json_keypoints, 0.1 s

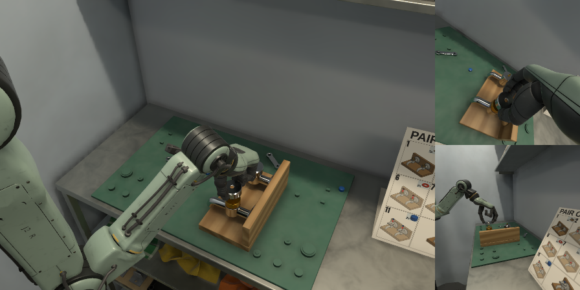R 491 -64 157, 0 1 -100, 100 9 0, 41, tips 19 25 148, 31 86 150, 8 85 150, -13 51 68. Base. Camera 7 -443 841, 56 49 -66, 64 -77 -3
{"arm": {"points": [491.1, -65.4, 276.9, 460.5, -67.3, 156.9, 521.5, -61.6, 156.9], "thumb": [19.0, 25.5, 148.3], "index": [30.5, 86.3, 149.6], "middle": [8.4, 85.4, 149.5], "ring": [-13.4, 50.8, 67.8]}, "base": [0.0, 0.0, 0.000]}

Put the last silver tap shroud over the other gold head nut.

{"arm": {"points": [491.7, -64.0, 276.2, 468.2, -66.1, 156.3, 514.6, -61.8, 156.2], "thumb": [19.6, 35.6, 146.4], "index": [29.9, 80.7, 148.7], "middle": [8.2, 80.9, 148.3], "ring": [-13.4, 50.1, 68.5]}, "base": [-0.1, 0.0, 0.000]}
